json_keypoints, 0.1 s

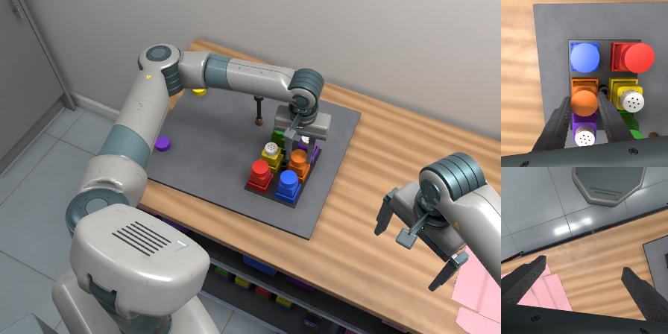R 510 -115 1098, 0 0 -100, 0 100 0, 128. L 590 283 900, 0 0 -100, -61 80 0, 43. Base. Camera 68 -253 1958, 31 46 -83, 81 -59 -2
{"right": {"points": [509.7, -115.2, 1217.9, 509.5, -189.4, 1098.0, 509.6, -41.4, 1097.7]}, "left": {"points": [589.5, 283.6, 1020.0, 570.8, 308.5, 899.9, 609.1, 258.3, 900.1]}, "base": [0.0, 0.0, 0.000]}

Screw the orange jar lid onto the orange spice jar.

{"right": {"points": [509.8, -115.1, 1217.8, 509.6, -189.2, 1097.9, 509.7, -41.2, 1097.8]}, "left": {"points": [589.8, 283.2, 1019.0, 589.1, 312.8, 899.2, 589.9, 254.6, 898.9]}}
